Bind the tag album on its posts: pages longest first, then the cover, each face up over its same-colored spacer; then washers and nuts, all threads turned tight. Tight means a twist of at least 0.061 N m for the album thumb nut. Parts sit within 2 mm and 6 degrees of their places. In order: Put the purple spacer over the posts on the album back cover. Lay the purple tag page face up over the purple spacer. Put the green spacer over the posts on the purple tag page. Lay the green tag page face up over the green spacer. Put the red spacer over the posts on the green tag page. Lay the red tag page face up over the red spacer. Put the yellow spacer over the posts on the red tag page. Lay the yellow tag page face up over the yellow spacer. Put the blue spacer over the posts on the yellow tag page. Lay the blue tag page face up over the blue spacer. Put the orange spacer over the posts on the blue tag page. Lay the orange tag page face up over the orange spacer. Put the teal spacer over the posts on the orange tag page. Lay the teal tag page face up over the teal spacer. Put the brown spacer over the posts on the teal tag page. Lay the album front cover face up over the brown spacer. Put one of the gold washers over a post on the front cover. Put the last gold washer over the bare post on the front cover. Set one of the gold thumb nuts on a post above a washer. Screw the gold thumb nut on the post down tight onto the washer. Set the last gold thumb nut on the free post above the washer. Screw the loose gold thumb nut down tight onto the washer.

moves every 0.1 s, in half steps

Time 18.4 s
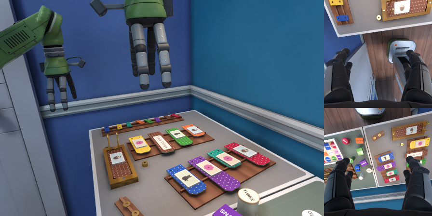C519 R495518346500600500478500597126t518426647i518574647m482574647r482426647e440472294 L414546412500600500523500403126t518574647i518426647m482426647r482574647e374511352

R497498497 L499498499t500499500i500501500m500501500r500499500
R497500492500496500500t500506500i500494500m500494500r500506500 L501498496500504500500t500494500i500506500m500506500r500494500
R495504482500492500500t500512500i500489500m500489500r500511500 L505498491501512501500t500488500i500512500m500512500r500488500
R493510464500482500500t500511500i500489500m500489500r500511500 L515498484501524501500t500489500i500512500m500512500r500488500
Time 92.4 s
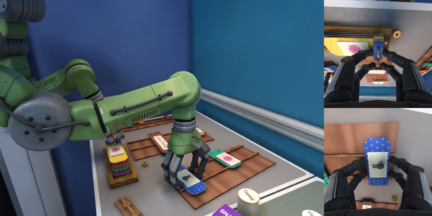C519 R514594367500600500415500448053t518465646i518534646m482534646r482465646e443535336 L456582410531594513462500592018t518517646i518483647m482487646r482514646e366539430

hold
R498498499 Li500502499
R498494499 Lt500499499i500501500
R498490499 Lt500500499i500499500
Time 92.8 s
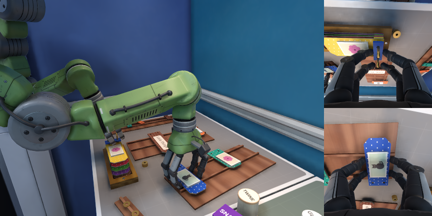C519 R514593367500600500415500448053t518465646i518534646m482534646r482465646e443535336 L456582410531594513462500592019t518517647i518482647m482487646r482514646e366539430

R498484499 Lt500501500i500499500m500499500r500501500
R497478501 Lt500502500i500498500m500498500r500502500
R489472506 Lt500503500i500497500m500497500r500503500
R477468512500502500500 Lt500506500i500494500m500492500r500507500
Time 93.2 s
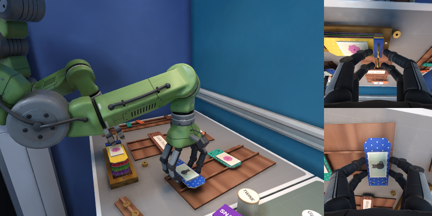C519 R512589367500600500415500448053t518465646i518534646m482534646r482465646e443534336 L456582410531594513462500592023t518520647i518480647m482484646r482516646e366539430

R460472519500504500500 Lt500511500i500489500m500487501r500512501
R448478527500504500500 L498498499t500515500i500482500m500482501r500517501
R439482532500504500500 L498492499t500516500i500475500m500481501r500519501
R438482531499506502500 L498482499i500474499
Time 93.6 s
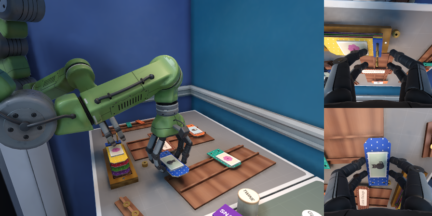C519 R502584373501600500413501451053t518465646i518534646m482534646r482465646e437533334 L455581410531594513462500592059t518537647i518462647m482465647r482535647e366539430

R438482531499506502500 L501462503t500505500i500484499
R439482533 L503448512i500500499
R439482533502504501500 L509452542499494502500i500507501
R437482533502506501500 L515468573498490504500
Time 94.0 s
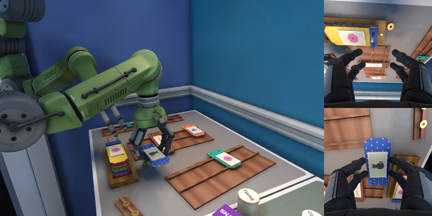C519 R489581380501600500411501454053t518465646i518534646m482534646r482465646e433532330 L457572416530594513460500592066t518539647i518457646m482461647r482540647e367537427

R437482533502506501500 L521492593498486505500
R439482533499504502500 L522514600498486505500
R439484532499504502500 L522524605498484505500
R439482532501506503500 L523526607499484506500
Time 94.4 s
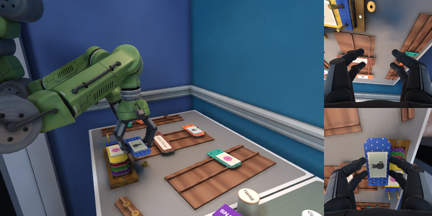C519 R476577387501600499410500457053t518465646i518534646m482534646r482465646e431532327 L461575437525596513451501587064t518539647i518460647m482460647r482540647e372538419

R439482532502506501500 L523526607500486504500
R439482532502504501500 L522526605500486504500
R445484530499504502500 L522526605498484504500
R450486528499504502500 L522524605498484505500
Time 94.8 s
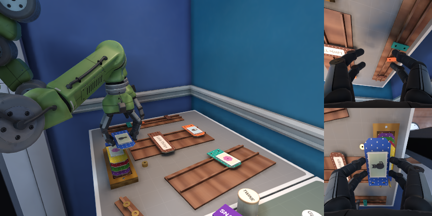C519 R464574393501600499408500460053t518465646i518534646m482534646r482465646e432531326 L466580458520597513442501581064t518539647i518460647m482460647r482540647e384540418

R456488524501504503500 L520524600498486505500
R462490520502504501500 L520522591500488504500
R472500514 L517518574501488503500
R481510507 L512516556501490503500
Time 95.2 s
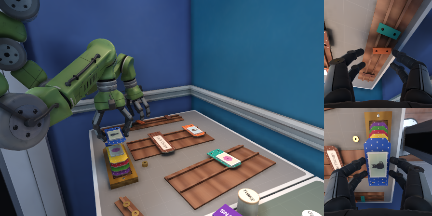C519 R458573397501600500407501462053t518465646i518534646m482534646r482465646e434531327 L469585476516598513435500576064t518539647i518460647m482460647r482540647e396541425

R490512502 L506514531
R496508500 L502514514
L499510502
hold
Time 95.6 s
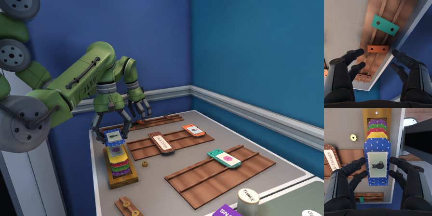C519 R457574397500600500407500462053t518465646i518534646m482534646r482465646e434533327 L470587479515598514434500575064t518539647i518460647m482460647r482540647e399541427

R499500497
hold
L498500499
R499508497 L498506499
R499516497 L498514499500502500500
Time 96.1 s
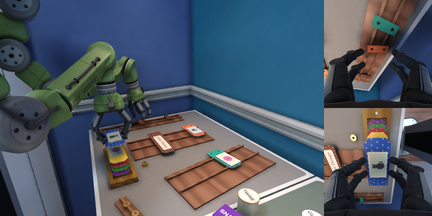C519 R457575397500600500407500462053t518465646i518534646m482534646r482465646e434533326 L470588479515598514434500575064t518539647i518460647m482460647r482540647e399541427

R498520499 L499520497
R498520499 L499522497
R498516499 L498518499
R499512497 L498514499
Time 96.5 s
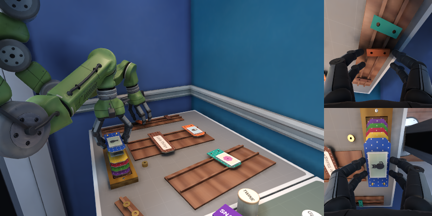C519 R457579397500600500407500462053t518465646i518534646m482534646r482466646e434535326 L470592479515598514435500576064t518539647i518460647m482460647r482540647e398542427

L498508499
hold
hold
hold
R498512499 Lt500495500i500505500m500505500r500495500
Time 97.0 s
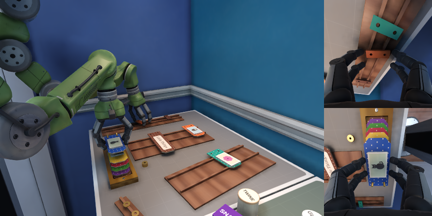C519 R457580397500600500407500462053t518465646i518534646m482534646r482466646e434535326 L470593479516598514435500576064t518539647i518460647m482460647r482540647e398542426

R498524499
R498526499 Lt500495500i500505500m500505500r500495500
R500520500 Lm500503499r500497499
R498512499 Lt500497499i500505499m500505499r500495499
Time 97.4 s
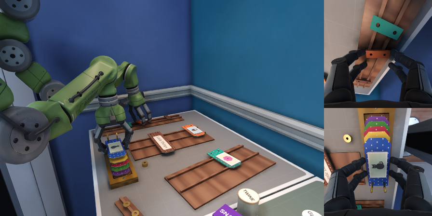C519 R457585397500600500407500462053t518465646i518534646m482534646r482466646e434537325 L470593479516598514435500576054t518535647i518464647m482466647r482535647e398542426

Lt500496499
hold
Lm500502500r500498500
Li500504500r500499500
Lt500498500i500503500m500500499
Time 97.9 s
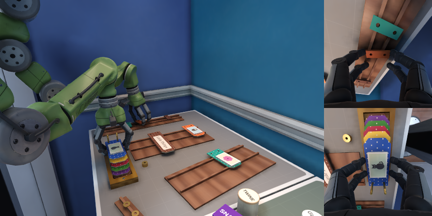C519 R457585397500600500407500462053t518465646i518534646m482534646r482465646e434537325 L470593479516598514435500576053t518534646i518465646m482470646r482530646e398542426

Ri500498500m500498500r500502500 Lm500499500r500501500
Rt500501500i500499500m500499500r500501500 L499494497i500502500m500498500r500502500
Rt500499500i500501500m500501500r500499500 L499486497t500499500
Rt500498500i500501500m500501500r500499500 L499474497
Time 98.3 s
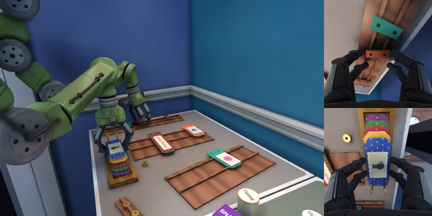C519 R457585397500600500407500462054t518465646i518535646m482535646r482465647e434537325 L470592479516598514435500576053t518534647i518465647m482469646r482532646e398542426

Rt500498500i500502500m500502500r500498500 L497466492500502500500
Rt500497500i500503500m500503500r500497500 L497468479500514500500t500498499i500504499m500501500r500499500
Rt500496500i500504500m500504500r500496500 L494474464500528500500t500497499
Ri500504500m500504500 L491478448498540499500i500505500m500502500r500498500
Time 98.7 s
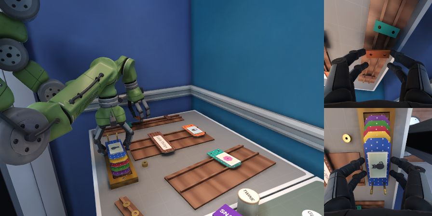C519 R457585397500600500407500462060t518462646i518537646m482537646r482462647e434537325 L470586475517598512442500582053t518534646i518465646m482469646r482532646e397541425

R498498499 L487478437498548499500t500496500i500505500m500502500r500498500
R498490499 L486480430500552500500
R500478500r500499500 L486482430500554500500t500497500i500504499
R505458502 L486480430500552500500t500498500m500499500r500501500
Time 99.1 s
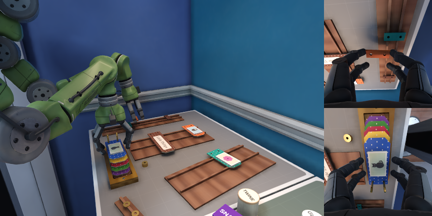C519 R457583397500600500407500462064t518460646i518540646m482540646r482460646e434537325 L467582461520598506475500597052t518534647i518465647m482471646r482530646e390540421

R514444508 L486480430500552500500i500503499
R541452525 L484480429499552502500m500498500r500502500
R569470547500498500500 L483480431497552501500i500502500
R587492560 L485482432498552499500t500498500
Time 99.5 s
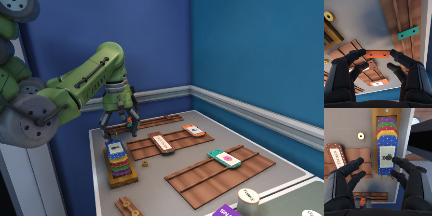C519 R465574402500600500408500462064t518460646i518540646m482540646r482460646e436533334 L464578447521598498512500599053t518534647i518465646m482469646r482531646e384538418

R594508563 L485482432498552499500m500499500
R597516562 L483480431499552502500t500499500
R595518561 L481480430499552502500
R593518560501498498500 L481480430498552499500
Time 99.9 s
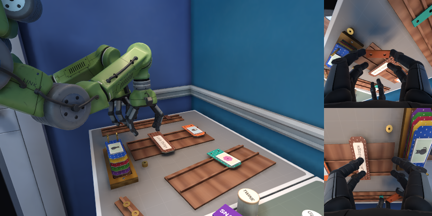C519 R487578417499600499408499461064t518460646i518540646m482540646r482460646e450532355 L460574431518598490552500586053t518534647i518465647m482468646r482532646e378535418

R594518563 L480480429498552499500i500502500
R594518563 L479480431498552499500
R594520563e536494541 L479482431499552502500e489476510
R594520563 L481482436499552502500e493478510
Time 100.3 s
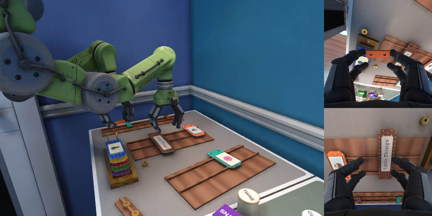C519 R504581428500600499408499461064t518460646i518540646m482540646r482460646e460529366 L457570418514598485576499564053t518534647i518465647m482468646r482532646e375532419

R594518563e570452572 L482484443497548501500e499490506
R591514561 L487492457498540499500e499494506
R582516555503498497500 L491500467498528499500
R569516547 L491514476500516500500
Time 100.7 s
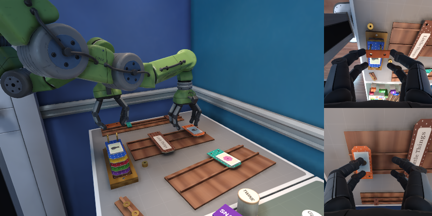C519 R525585442499600499408499460064t518460646i518540646m482540646r482460646e478515384 L454569408508598481592500539053t518534647i518465647m482468646r482532646e375530421

R553512538 L495522482
R532512521 L496522489
R514514508 L496516494
R501512503
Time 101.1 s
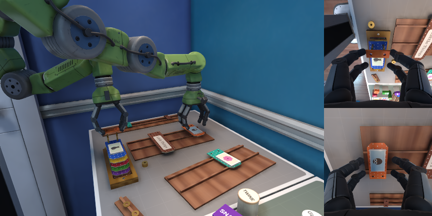C519 R531588446500600499408500460064t518460646i518540646m482540646r482460646e482510388 L453573407508598481593500537053t518534647i518465647m482468646r482532646e374531421

L499502497
hold
hold
R499506497500502500500i500499500m500499500r500501500 L500506500
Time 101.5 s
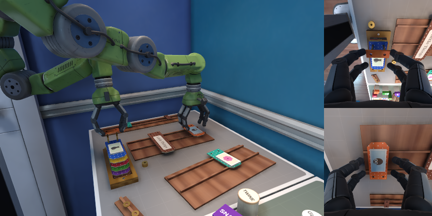C519 R531589446500600500408500460064t518460646i518540646m482540646r482460646e482510388 L453573406508598481593500537053t518534647i518465647m482468646r482532646e374532421

R497514497t500504500i500494500m500494500r500506500 L500514500
R497520497500502500500t500502500i500499500m500499500r500501500 L500520500
R499520497500502500500t500504500i500495500m500495500r500505500 L499522497
R499518497t500499500i500502500m500502500r500498500 L499518497
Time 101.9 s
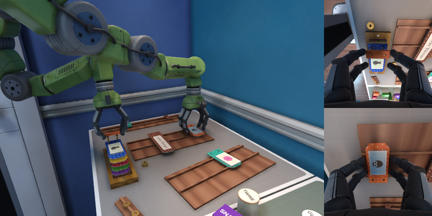C519 R531593446500600499408500461058t518463646i518536646m482536646r482464647e483509389 L453577406508598481593500538053t518534647i518465647m482468646r482532646e373533421

R499512497t500499500 L499512497
R499506497
Rr500499500
L498500499
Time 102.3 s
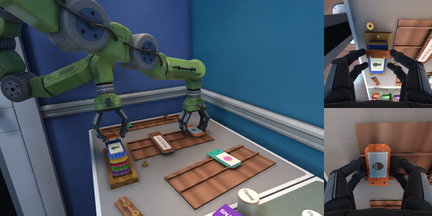C519 R531595446500600499408500461061t518462646i518538646m482538646r482462647e483508390 L454578407508598481593500538053t518534647i518465647m482468646r482532646e373533421

hold
hold
hold
R497498497
hold
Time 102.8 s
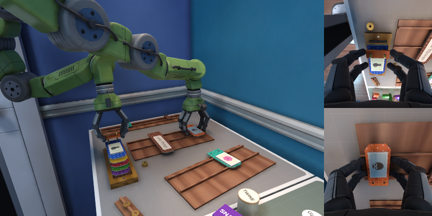C519 R531594446500600500408500461061t518462646i518539646m482538646r482462647e483509390 L453579407508598481593500538053t518534647i518465647m482468646r482532646e373533421

hold
hold
Rt500505500i500495500m500495500r500505500 L499508497
L499518497
